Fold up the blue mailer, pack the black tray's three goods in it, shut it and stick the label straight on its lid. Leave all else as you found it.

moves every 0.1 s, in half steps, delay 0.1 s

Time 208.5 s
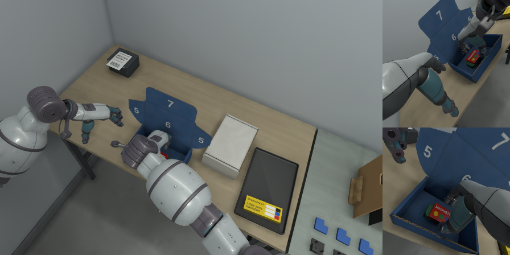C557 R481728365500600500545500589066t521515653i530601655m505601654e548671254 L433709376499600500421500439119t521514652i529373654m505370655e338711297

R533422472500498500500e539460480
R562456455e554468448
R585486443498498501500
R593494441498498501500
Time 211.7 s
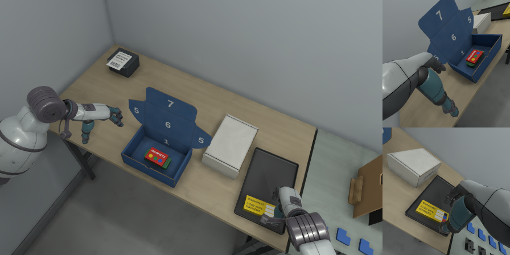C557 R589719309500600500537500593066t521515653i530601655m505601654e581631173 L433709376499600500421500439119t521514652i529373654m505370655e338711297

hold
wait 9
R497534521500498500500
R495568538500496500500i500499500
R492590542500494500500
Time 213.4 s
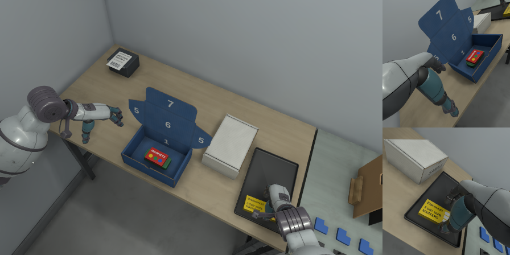C557 R588737317500600499534501594065t521515653i530600655m505601654e580641184 L433709376499600500421499439119t521514652i529373654m505370655e338711297

hold
hold
hold
hold
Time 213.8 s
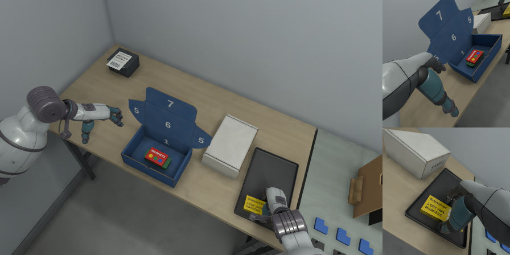C557 R588742317500600500534500594065t521515653i530600655m505601654e579644185 L433709376499600500421500439119t521514652i529373654m505370655e338711297

hold
hold
R500498500
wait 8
Rt500502500i500498500m500498500
Rt500505500i500495500m500495500
hold
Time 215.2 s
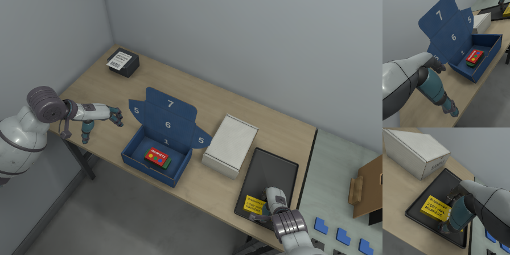C557 R588742317500600500534500594065t521515653i530600655m505601654e579644185 L433709376499600500421500439119t521514652i529373654m505370655e338711297

Rt500505500i500495500m500495500
Rt500504500i500495500m500495500
Rt500504500i500495500m500495500
Rt500499500i499500500m500499500
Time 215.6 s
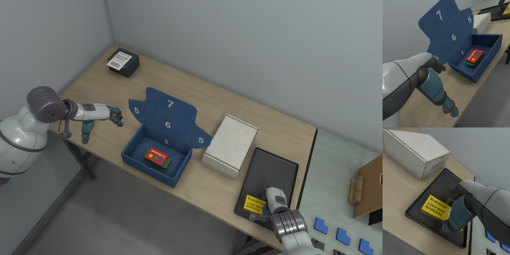C557 R588742317500600500534500594054t521520654i530594655m505595654e579644185 L433709376499600500421500439119t521514652i529373654m505370655e338711297

Rt500504499i500498499
Rt501509499i500496499m500499500
Rt501512498i500493499m500498499
Rm500497499
Rt500511499i500492499m501495499
Rt500510499i500491499
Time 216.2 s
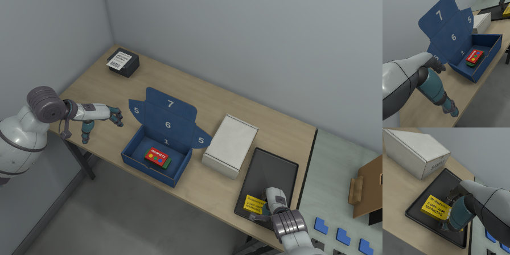C557 R588742317500600500534500594051t522522653i530593655m505594654e579644185 L433709376499600500421500439119t521514652i529373654m505370655e338711297

hold
R500494500i500492499m500496499
R500472500
R500444500
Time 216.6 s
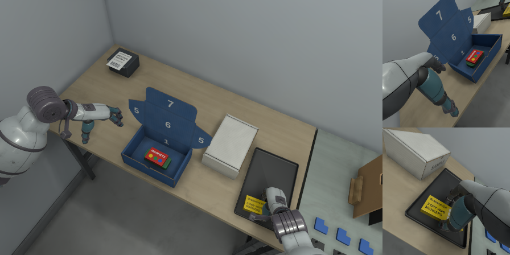C557 R588742317500600500534500594051t521521653i530592655m506593654e579643185 L433709376499600500421500439119t521514652i529373654m505370655e338711297

R500416500e510460484
R494404501e509456482
R471406510e507466492
R446424518500502500500
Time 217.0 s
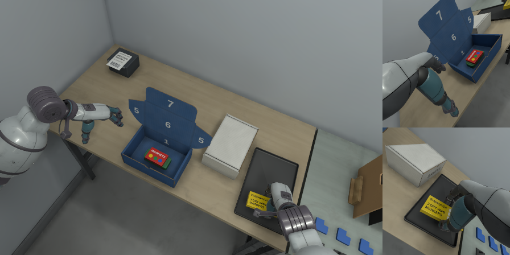C557 R588728317500600500534500594051t521521653i530592655m506593654e581637182 L433709376499600500421500439119t521514652i529373654m505370655e338711297

R421460529498504501500
R408484536498504501500
R399498540500504500500
R401500539500504500500
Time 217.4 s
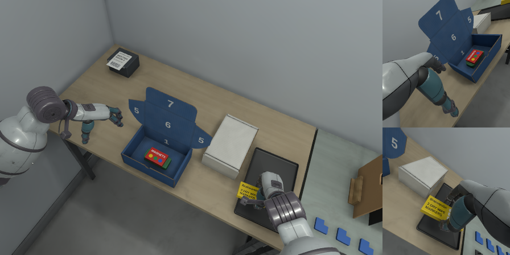C557 R574717322500600500536500593051t521521653i530592655m506593654e581637185 L433709376499600500421500439119t521514652i529373654m505370655e338711297

R400500537500506500500e493528557
R400500537
R398500538500504500500
R399502540500504500500
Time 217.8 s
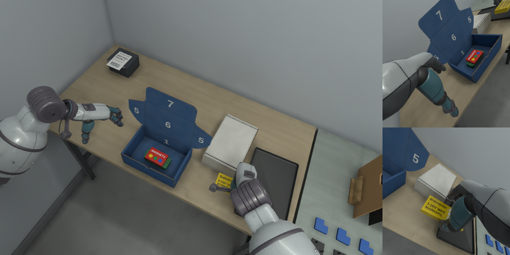C557 R554717330500600500539500592051t521521653i530592655m506593654e580643196 L433709376499600500421500439119t521514652i529373654m505370655e338711297

R400500542500504500500e482536574
R404498545t502511499i499493499e480532580
R403498547499502498500e475532582
R404502549e469536585
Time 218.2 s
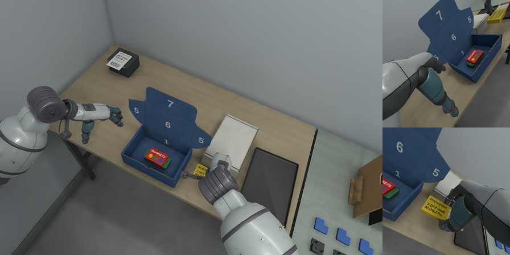C557 R534717338500600500542500591051t521521653i530592655m506593654e576650210 L433709376499600500421500439119t521514652i529373654m505370655e338711297

R405498551e465532585
R406502548500502500500e462532584
R406498550e459530586
R406500550e454528586
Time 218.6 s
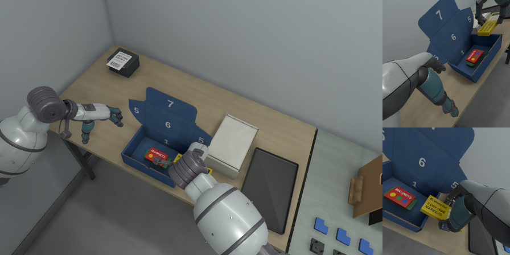C557 R514717348500600500543500590051t522521653i530592655m506593654e569657227 L433709376499600500421499439119t521514652i529373654m505370655e338711297

R405500551e450526586
R405498551500502500500e444524584
R406502550e441524582
R411512545e440524576
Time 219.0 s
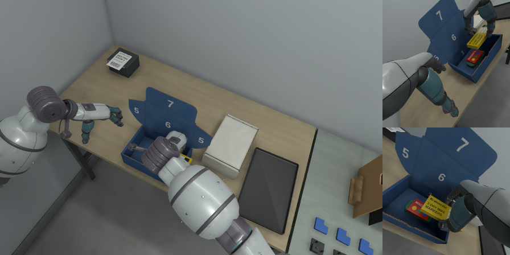C557 R495717358500600500544500590051t522521653i530592655m506593654e559663245 L433709376499600500421500439119t521514652i529373654m505370655e338711297

R439540535e452526547
R469568523502500499500e465532520
R493570508e481530498
R500552500e489522492
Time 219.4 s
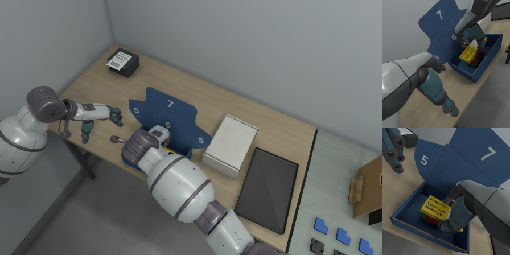C557 R482724365500600499544501590051t522521653i530592655m506593654e549668255 L432709376499600500421500439119t521514652i529373654m505370655e338711297

R504526498t500511498i500493499
hold
hold
hold
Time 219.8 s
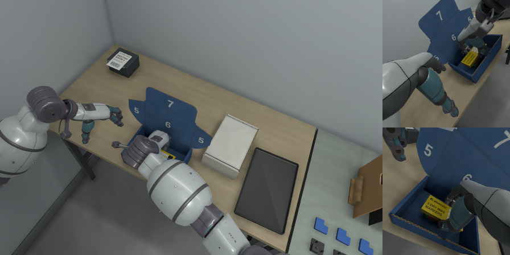C557 R482731365500600500544500590051t522521653i530592655m506593654e548671254 L433709376499600500421500439119t521514652i529373654m505370655e338711297

hold
hold
hold
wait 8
Rt500507499i500495499m500498499 L498496510495492491500t500493501i500501500m500502499
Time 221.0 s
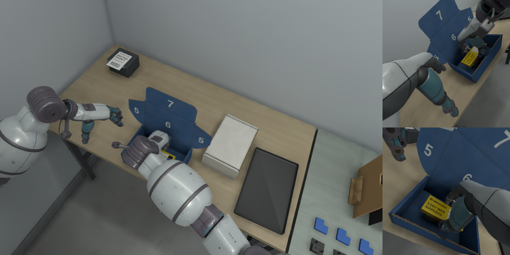C557 R482731365500600500544500590051t522521653i530592655m506593654e548671254 L433709376499600500421500439119t521514652i529373654m505370655e338711296

Rt500502500i500499500m500499500 L499494521491484482500t500489501i500505500m500506499
Rt500499500i500501500m500501500 L498492526488478477500t500487501i500507500m500509500e527518482
R500496500 L499494525489478479500t500488501i501506499m500510501e528520481
R499472498i500501500m500501500 L498494523489478479500t500489500m500511500
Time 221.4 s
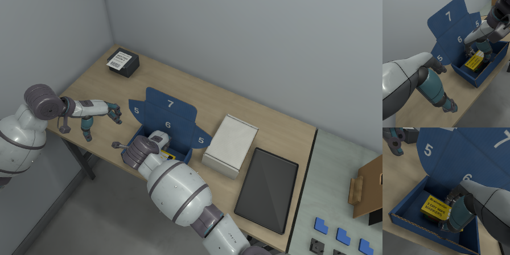C557 R482731365500600500544500590053t522520653i530593655m506593654e548671254 L433708379509599495427504432106t521504653i529380656m505375654e341713295

R499444494t500499500i500501500m500501500 L499492525489480479500t500489500i500505499m500511500
R501418488500502500500t500497500i500504500m500504500e518466504 L498492523488480477500t500489500i500507500m500511500
R510416479501502502500t500494500i500507500m500506500e526464494 L498494523488478477500t500489500i500509500m500511500
R539432467507506510500t500495500e547474451 L498496523491478478500t500496500i500510500m500511500
